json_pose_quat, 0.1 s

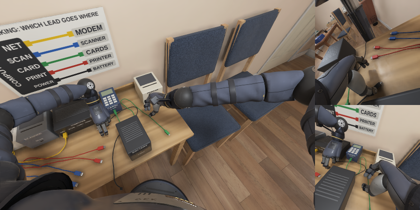R 451 99 162, -22 35 -91, 84 54 0, 20, tips 15 29 124, 24 64 125, 7 65 126, -10 40 66, -21 39 60. L 387 349 47, -10 10 -99, 71 71 0, 73, tips 15 -3 124, 24 -90 125, 7 -90 125, -10 -40 67, -21 -39 59. Base. Head 9 54. Camera 122 11 684, 58 9 -81, 15 -99 0
{"right": {"position": [0.451, 0.099, 0.162], "rotation": [0.187, -0.470, -0.857, -0.102], "gripper": 0.020, "thumb": [0.015, 0.029, 0.124], "index": [0.024, 0.064, 0.125], "middle": [0.007, 0.065, 0.126], "ring": [-0.010, 0.040, 0.066], "little": [-0.021, 0.039, 0.060]}, "left": {"position": [0.387, 0.349, 0.047], "rotation": [0.067, -0.383, -0.921, -0.027], "gripper": 0.073, "thumb": [0.015, -0.003, 0.124], "index": [0.024, -0.090, 0.125], "middle": [0.007, -0.090, 0.125], "ring": [-0.010, -0.040, 0.067], "little": [-0.021, -0.039, 0.059]}, "base": [0.000, 0.000, 0.000], "head": [0.150, 0.950]}

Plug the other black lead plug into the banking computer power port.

{"right": {"index": [0.023, 0.064, 0.126], "middle": [0.007, 0.064, 0.126]}, "left": {"position": [0.390, 0.351, 0.039], "rotation": [0.066, -0.378, -0.923, -0.025], "gripper": 0.072, "index": [0.024, -0.091, 0.125], "middle": [0.007, -0.091, 0.125], "ring": [-0.010, -0.041, 0.066]}, "head": [0.148, 0.950]}
